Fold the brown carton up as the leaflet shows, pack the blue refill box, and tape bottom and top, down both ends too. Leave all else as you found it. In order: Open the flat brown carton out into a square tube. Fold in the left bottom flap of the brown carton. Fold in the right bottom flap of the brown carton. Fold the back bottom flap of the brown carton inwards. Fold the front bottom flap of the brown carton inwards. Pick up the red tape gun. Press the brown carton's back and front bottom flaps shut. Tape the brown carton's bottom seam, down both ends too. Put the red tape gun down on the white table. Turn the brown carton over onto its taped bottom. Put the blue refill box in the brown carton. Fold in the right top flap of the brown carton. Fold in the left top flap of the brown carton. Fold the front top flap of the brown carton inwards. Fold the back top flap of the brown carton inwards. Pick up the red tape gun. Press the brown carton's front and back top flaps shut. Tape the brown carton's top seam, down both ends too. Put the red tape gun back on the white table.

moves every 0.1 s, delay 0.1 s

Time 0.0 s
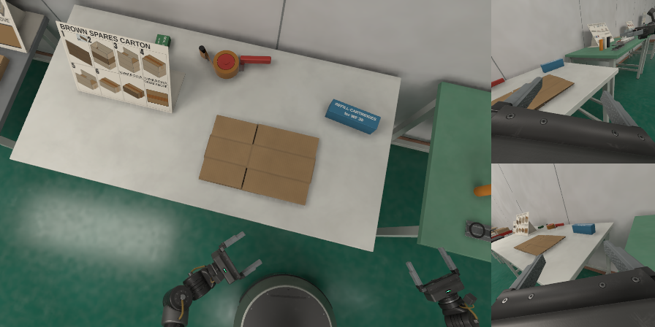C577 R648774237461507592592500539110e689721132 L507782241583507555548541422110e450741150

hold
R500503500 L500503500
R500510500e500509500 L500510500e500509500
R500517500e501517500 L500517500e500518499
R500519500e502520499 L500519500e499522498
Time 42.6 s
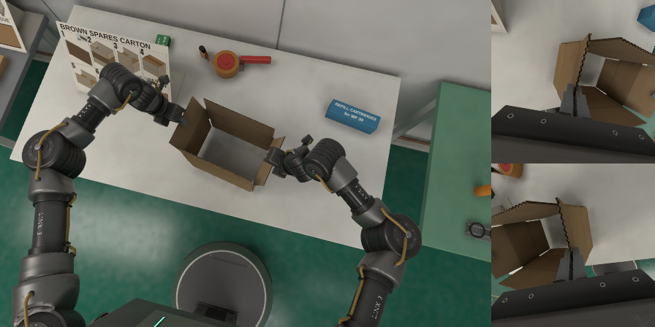C577 R521753310469592522587537467003e584688251 L452753345538592496587463467003e394679296

R486499482501483501500e501499500 L511499514500483500500e509499500
R486499485501484501500e500495502 L512499512500484499500e508501501
R488500489501485501500e499489504 L513500512500486499500
R492500494500490501500 L509501508500490499500
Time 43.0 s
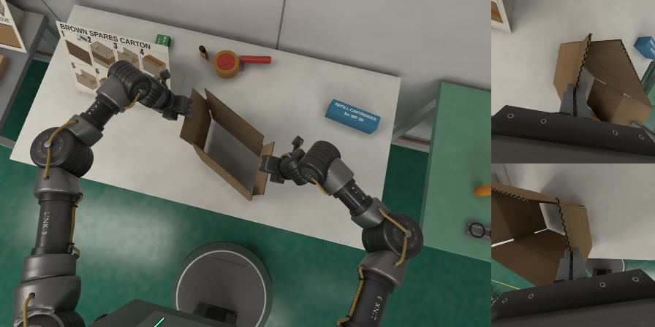C577 R515753303465592515592537489003e584686252 L457753351538592506592463489003e398679297

L503501503500496500500
R504500502500504500500 L497499496500504503500
R510500507501510500500 L493499490501510506500
R512501509501511500500 L493500488502512508500
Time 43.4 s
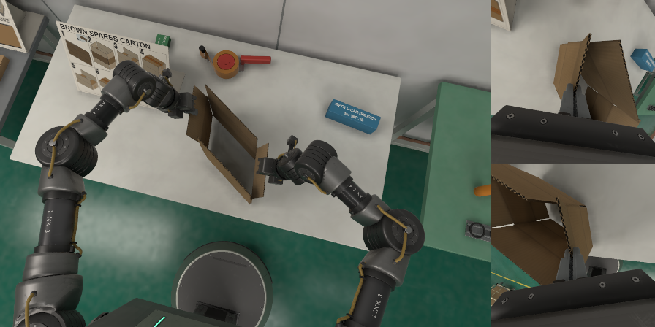C577 R516754304465592516592537486003e585685252 L457753350534594505593467486002e399678297

R510502508501510501500 L496501489502510508500
R507502508500509501500 L497501491501509507500e505489502
R506502508500508500500 L497501491501508507500
R505501508500508500500 L497501490502508507500
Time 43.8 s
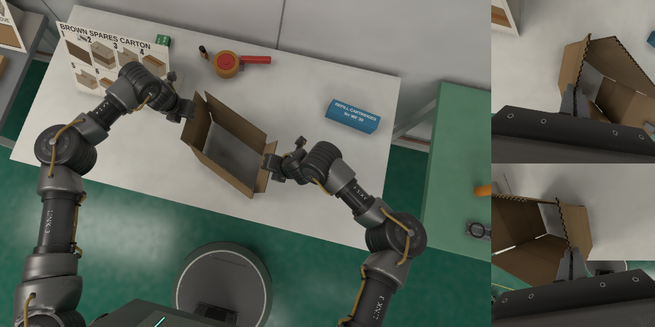C577 R519755307467592520589537475003e585686251 L456754346526597504593476474002e401674298

R505502507501508500500 L498502489502508507500e502492500
R504502507501507501500 L498502489502507506500e502490502
R505503507501507501500 L499502489503507507500
R503503505 L501502492503505508500
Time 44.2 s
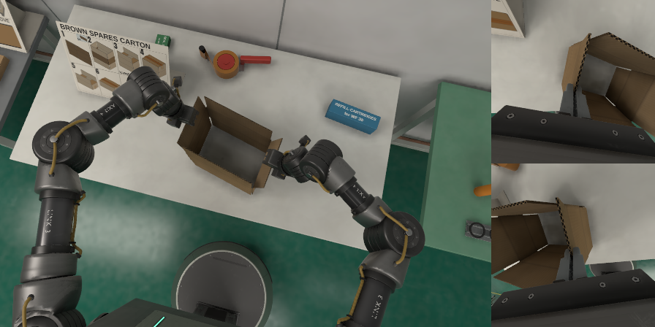C577 R521756310470592523586537465003e585687251 L455755342517598505592486463002e401671298

R501503502 L503504495503502508500
R500502500 L503502498502500506500
hold
hold
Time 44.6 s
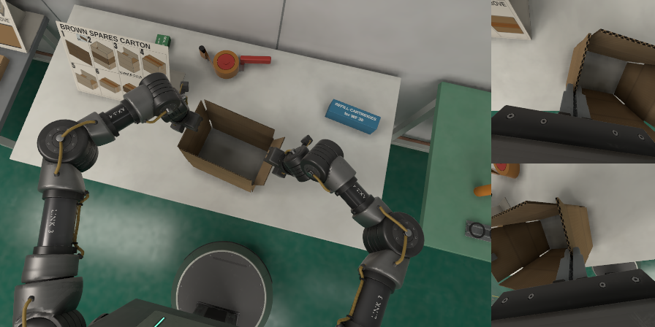C577 R522756311470592524585538463003e585688251 L456755340508599509592496460002e405671298

hold
L503502498502500506500
L507503497505500513500e531493500
L510503496507500517500e543488499
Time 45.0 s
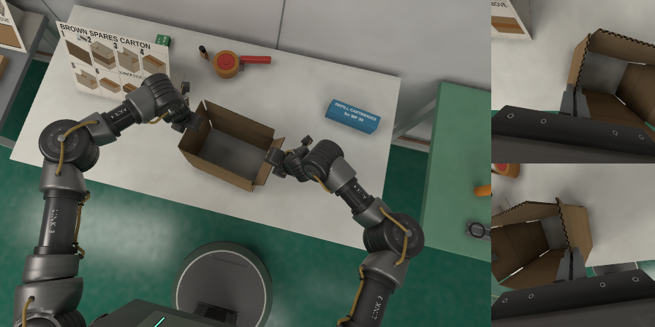C577 R522756311470592524585537463003e585687251 L456755340503599511592502460002e410669299

L510504496507500518500e548490496
L509505496507500517500e549493494
L508505496506501515514e548496493
L505504498504501509500e530499495
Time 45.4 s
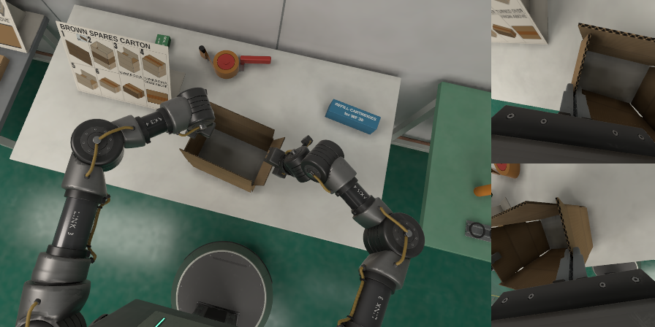C577 R522756311470592525585538463003e585688251 L460756338479595521588528462002e430665297

Le513499498
hold
L501501500499500499517
R500502500500500500500e500501500 L507501499497501493500e490494503
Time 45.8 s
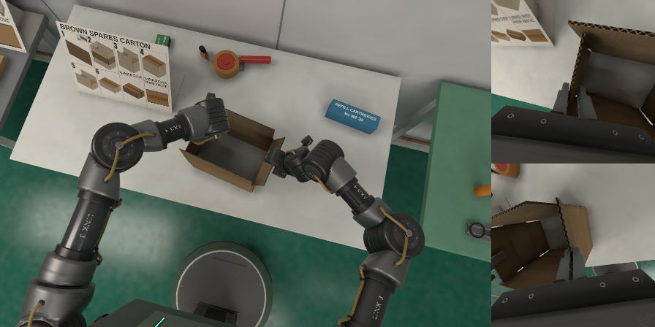C577 R522756311470592524585538463003e585687251 L461757338474594523586534462031e433665296

L513499498495502486520e477490505
L515499495494502482500
L516499493494501481523
R498502501 L517500491494500480500
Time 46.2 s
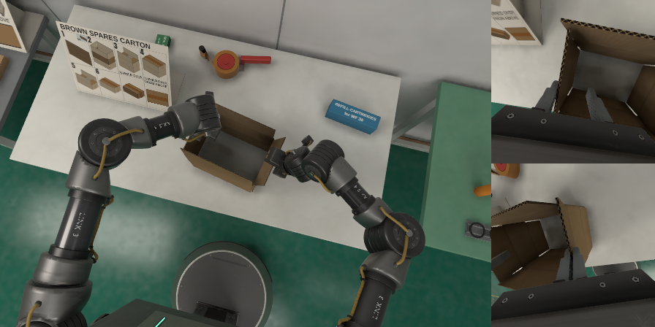C577 R522756311470592524585538463003e585687251 L466757337492598518590515459058e421663298

L519499491494500480525
L521498491494500480500
R500502500 L522498491494500481523
L522498490494499480500
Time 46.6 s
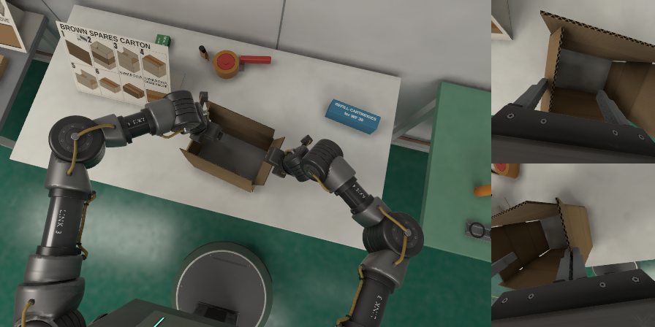C577 R522756311470592524585537463003e585687251 L473755333519598511590487459099e409666299

R500502500 L521499490493499480500
L519499491493499479500
L517499493493500480500
R497502501 L511502495493500481500
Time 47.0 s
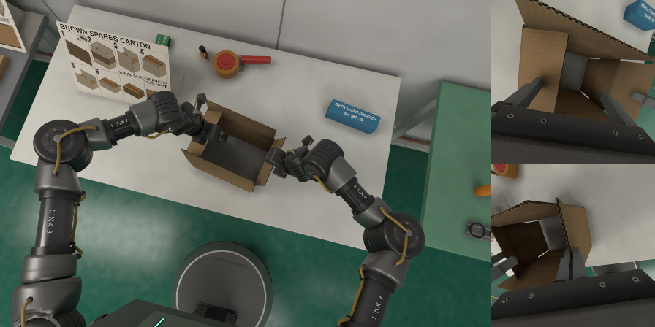C577 R522756311471593524585537463003e585687251 L480754330544590504584461462110e398673297

L507505497493500483500
L504510498495499489500
L505513498
L505514498
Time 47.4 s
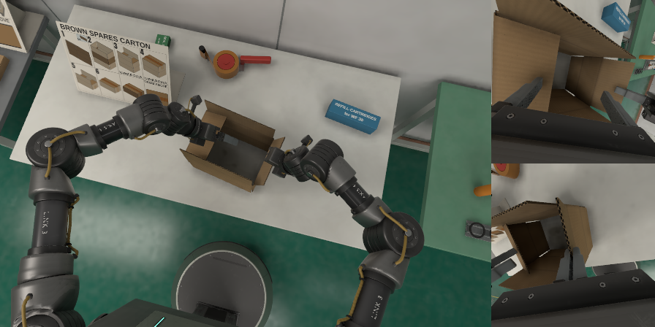C577 R522756311470592524585537463003e585687251 L483757329560580498575443466110e393680296

L504514498
L503509499
L502505499
R500502500
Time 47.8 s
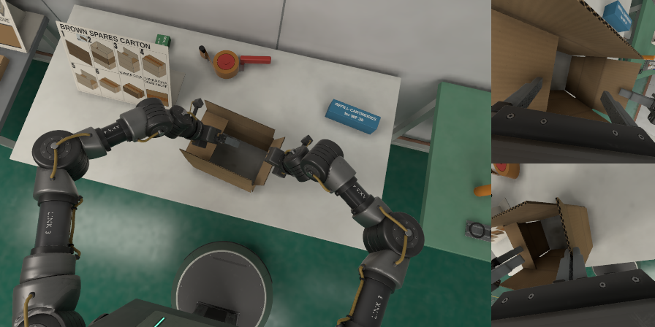C577 R522756311470592524585537463003e585687251 L484760329560580498575443466110e394682295

hold
hold
R500500500
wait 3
R500500500500500500530
hold
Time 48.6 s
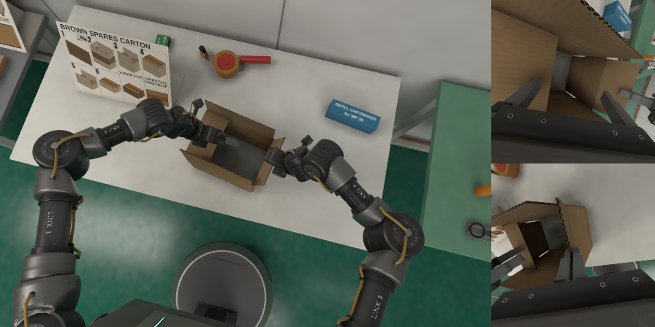C577 R522756311471592524585537463011e585687251 L484760328560580498575443466109e394682295

hold
hold
hold
hold
hold
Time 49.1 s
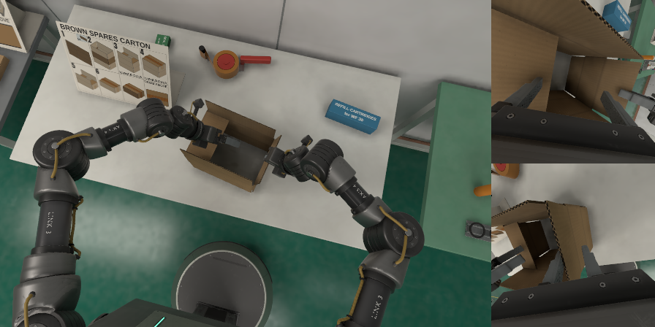C577 R522756311470592524585537463033e585687251 L484760328560580498575443466110e395682295

hold
R501497499
R504489497
R507480494
R509474493
R508476493499503502467
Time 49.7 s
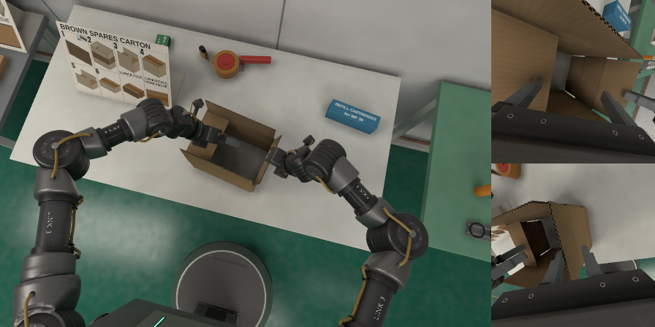C577 R524749309470592525585537463033e588684250 L484760328560580498575443466110e395682295

R506486496497508507500
R504497499494512511500
R503501501493513512500
R503502500493514512500
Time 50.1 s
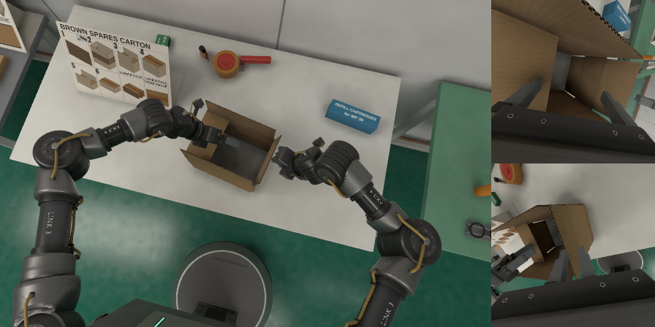C577 R526746308464590523575543451006e592685247 L484760328560580498575443466109e395682295

R504502500493514512500 L500502500
R504502499493514512500
R505503499492514511500
R505505498492514511500
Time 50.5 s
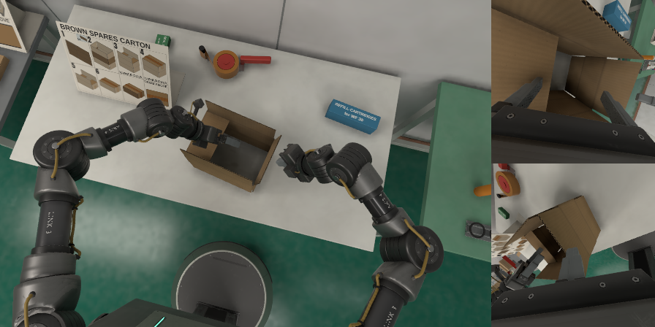C577 R528747308453585522553548430000e596689243 L484760328560580498575443466110e395682295

R505505499492514511500
R505506499491514510500
R504507500491514510500
R503507500491514510500
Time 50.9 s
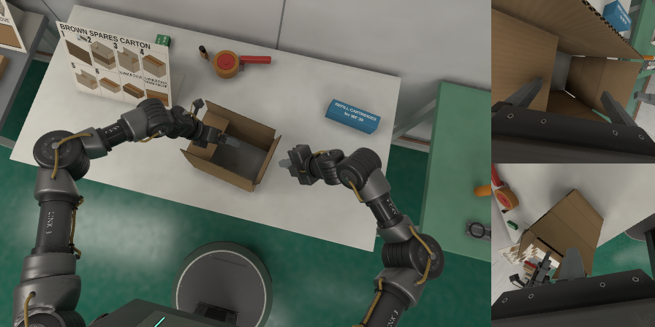C577 R530749307446581522534545417000e598694239 L484760328560580498575443466110e395682295

R502507501491514511500
R501506501491514511500
R499506501490513511500
R498505501491513510500
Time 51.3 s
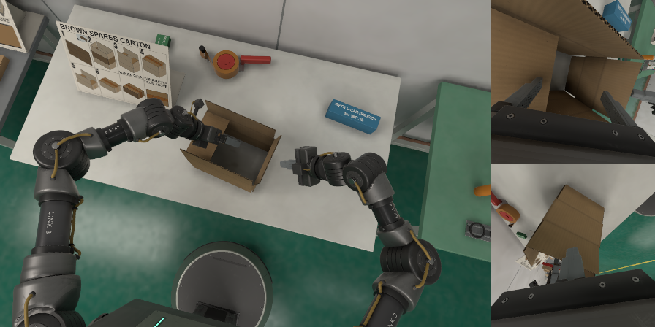C577 R530752307439575523510536407000e598699236 L484760328560580498575443466110e395682295

R496504501491513511500
R496504499491514511500
R496503500491514511500
R496503500492514511500
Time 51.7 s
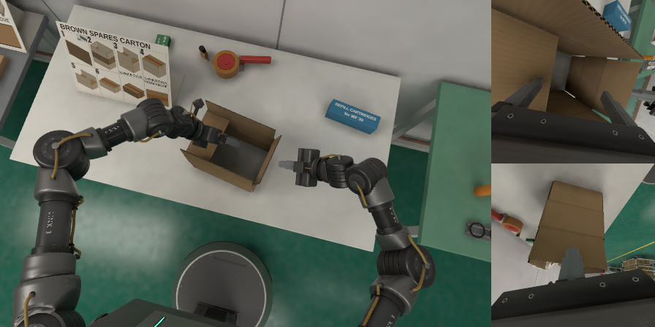C577 R529753307432569526487523404000e598705232 L484760328560580498575443466109e395682295

R495504501492513512500
R495504501492513512500
R495504502492513512500
R495504502493511510500
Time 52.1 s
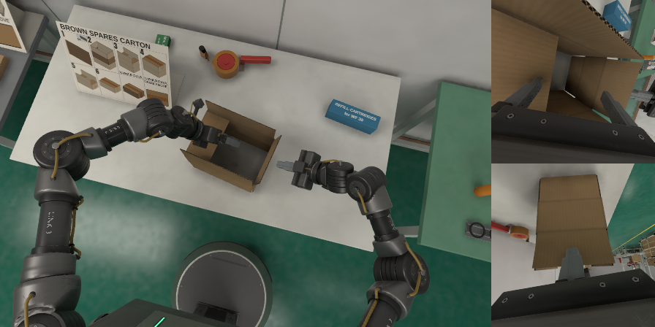C577 R527755308427561531466508406000e598712228 L484760328560580498575443466109e395682295

R497502501496506506500
R499500501
hold
hold
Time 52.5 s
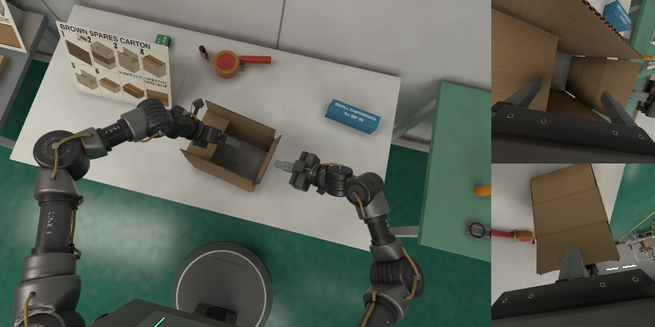C577 R526756308425557534459500409000e597714226 L484760328560580498575443466109e395682295

hold
hold
R499500500
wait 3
R489495507 L500503498
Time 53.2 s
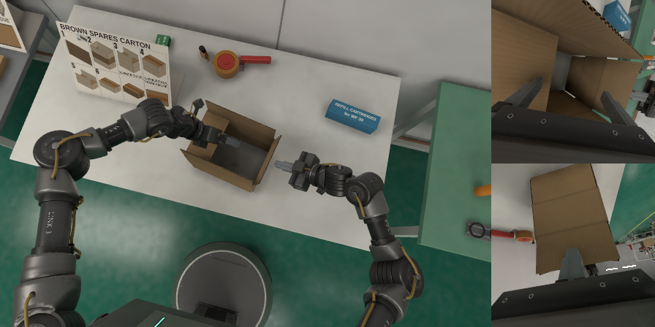C577 R526756308425557534459500409000e597714226 L484760328560580498575443466109e395682295

R478490512500498500500 L500503496499499500500
R476491513 L500503496499498500500
R482496509 L499503499
R485500507
